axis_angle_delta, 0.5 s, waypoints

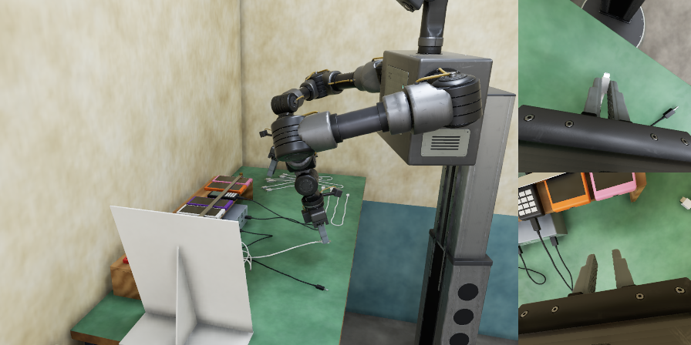R 483 -384 171, 30 -7 -95, -26 -97 0, 24. L 309 -9 76, -31 -3 -95, -8 100 0, 11. Base. Camera 485 1240 732, 3 -94 -33, -100 -3 0

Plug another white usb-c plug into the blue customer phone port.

right position: 0.0 0.0 0.1
left position: 6.0 2.1 1.2; rotation: 0.01 0.00 1.00 28.6; gripper: 0.0
base: 0.0 0.0 0.0
